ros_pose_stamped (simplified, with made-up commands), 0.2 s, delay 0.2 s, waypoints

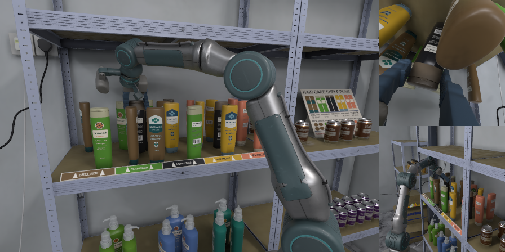R 574 400 1220, 65 7 -76, -9 100 2, 64. Base. Camera -295 408 1333, 93 -28 -22, -29 -96 1
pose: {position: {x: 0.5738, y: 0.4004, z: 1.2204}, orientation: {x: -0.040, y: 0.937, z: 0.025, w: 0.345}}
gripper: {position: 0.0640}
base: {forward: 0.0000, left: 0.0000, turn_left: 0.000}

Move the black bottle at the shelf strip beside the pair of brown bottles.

pose: {position: {x: 0.5713, y: 0.3614, z: 1.2218}, orientation: {x: -0.047, y: 0.937, z: 0.026, w: 0.344}}
gripper: {position: 0.0545}
base: {forward: -0.0006, left: 0.0001, turn_left: 0.000}
